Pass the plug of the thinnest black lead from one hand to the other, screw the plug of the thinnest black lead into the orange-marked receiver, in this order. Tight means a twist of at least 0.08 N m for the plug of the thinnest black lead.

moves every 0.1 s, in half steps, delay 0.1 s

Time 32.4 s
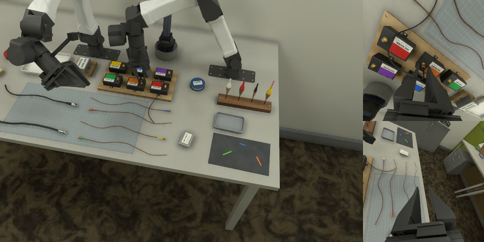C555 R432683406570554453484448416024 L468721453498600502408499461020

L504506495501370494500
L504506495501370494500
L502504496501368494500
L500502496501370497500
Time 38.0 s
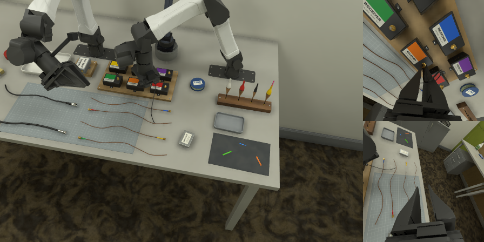C555 R432683406570554453484448416024 L467721453499600502585500553008

L503498501500628500500
L502498499500630500500
L502498496498630501500
L502500496498628501500
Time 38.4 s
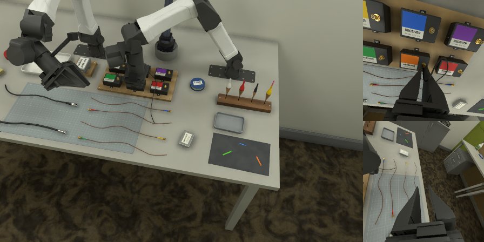C555 R432683406570554453484448416024 L468721454499600502596501472008

L501498497498628501500
L501498497498630501500
L500496496498630504500
L498494497498628504500
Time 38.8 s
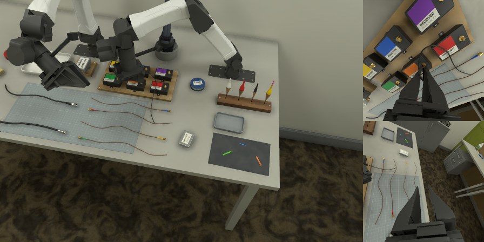C555 R432683406570554453484448416024 L468721454499600502539502408008

L500492496495630503500
L500492496496628505500
L501492497496630505500
L499492498496630505500
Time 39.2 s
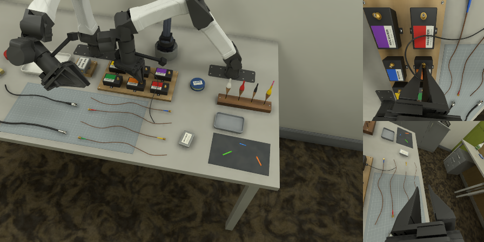C555 R432683406570554453484448416024 L468721454499600502464502407008

L501492497496628505500
L501492497496628505500
L500492496496620505500
L501492497498578504500
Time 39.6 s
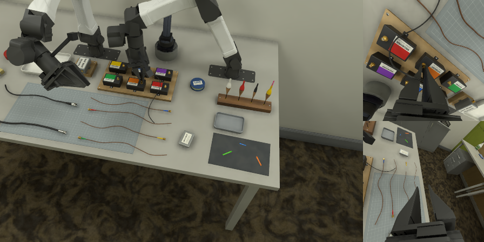C555 R432683406570554453484448416024 L468721453499600502402499480008

hold
hold
hold
L502494499500454500512
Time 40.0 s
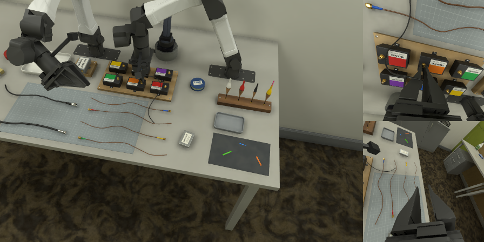C555 R432683406570554453484448416024 L468722453499600502401499514008

L502498499501404497500
L502498496500374496500
L501504497500370496500
L501506497501372494500
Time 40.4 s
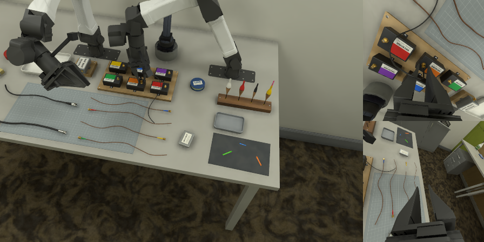C555 R432683406570554453484448416024 L468721453499600502404499472020

L501508494501370494500
L501506494501370494500
L501504497500370496500
L501502497501368497500
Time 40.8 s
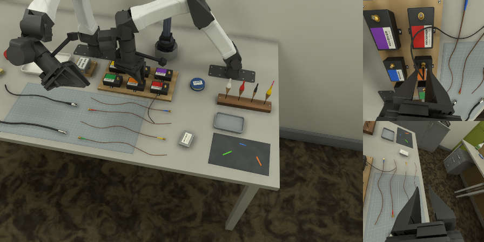C555 R432683406570554453484448416024 L468721453498600503472502404020

L501500497501368497500
L500500496502372499500
L498498497502372499500
L502496496502372499500
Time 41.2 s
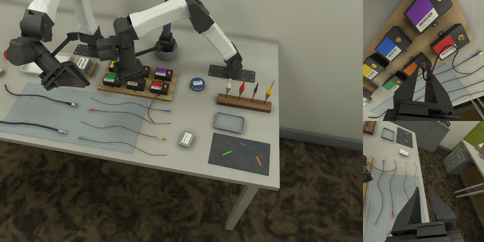C555 R432683406570554453484448416024 L467721453498600502558503418020

L502490496500372500500
L500486496499370503500
L497486495499372503500
L498490497500372500500
